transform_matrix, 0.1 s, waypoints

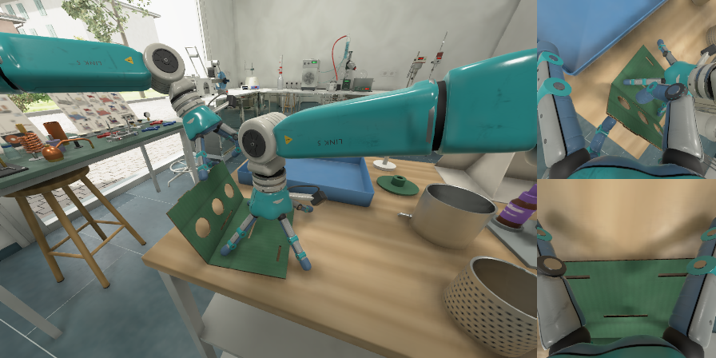R 432 73 -8, 0 -6 -100, -71 71 -4, 126, tips 0 -105 99, 104 0 100, 0 105 99, -105 0 99. L 516 200 115, 1 -52 -85, 2 -85 52, 41, tips 0 25 111, 96 0 109, 0 -29 113, -97 0 108. Base. Head 13 30. Camera 163 20 289, 84 20 -50, 23 -97 0
right matrix: -0.707 -0.707 0.000 0.432 -0.706 0.706 -0.056 0.073 0.039 -0.039 -0.998 -0.008; gripper: 0.126; thumb: 0.000 -0.105 0.099; index: 0.104 0.000 0.100; middle: 0.000 0.105 0.099; ring: -0.105 0.000 0.099
left matrix: 1.000 0.019 0.009 0.516 0.021 -0.852 -0.523 0.200 -0.003 0.523 -0.852 0.115; gripper: 0.041; thumb: 0.000 0.025 0.111; index: 0.096 0.000 0.109; middle: 0.000 -0.029 0.113; ring: -0.097 0.000 0.108
base: 0.000 0.000 0.000
head: 0.230 0.525

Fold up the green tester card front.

right matrix: -0.706 -0.708 0.000 0.431 -0.703 0.702 -0.114 0.068 0.081 -0.081 -0.993 -0.011; index: 0.105 0.000 0.099; middle: 0.000 0.106 0.097; ring: -0.108 0.000 0.095
left matrix: 1.000 0.023 0.002 0.496 0.022 -0.918 -0.396 0.234 -0.008 0.396 -0.918 0.110; gripper: 0.035; middle: 0.000 -0.023 0.110
head: 0.239 0.525
